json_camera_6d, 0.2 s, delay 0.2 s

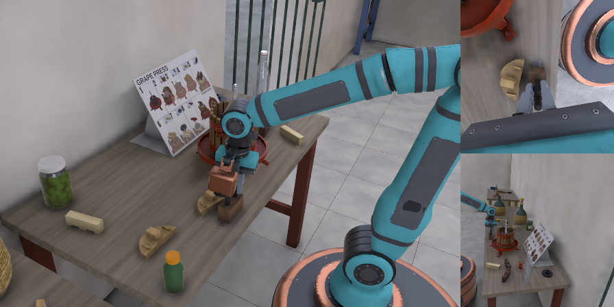R 14 97 1231, -4 83 55, 95 20 -23, 16. Camera 837, 4 -84 -55
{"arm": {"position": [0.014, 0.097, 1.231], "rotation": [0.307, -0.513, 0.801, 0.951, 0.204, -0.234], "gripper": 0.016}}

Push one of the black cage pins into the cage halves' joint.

{"arm": {"position": [0.017, 0.045, 1.202], "rotation": [0.299, -0.515, 0.804, 0.953, 0.199, -0.227], "gripper": 0.000}}
